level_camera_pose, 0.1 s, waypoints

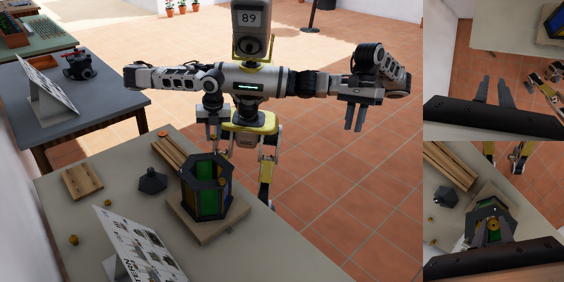R -1 582 768, 0 100 -1, 100 0 3, 24. L 416 485 680, -9 92 -38, -55 27 79, 20. Base. Camera 873, -1 62 79, 100 1 0
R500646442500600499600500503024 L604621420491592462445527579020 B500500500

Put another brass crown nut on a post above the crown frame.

R501652443500600499599500514000
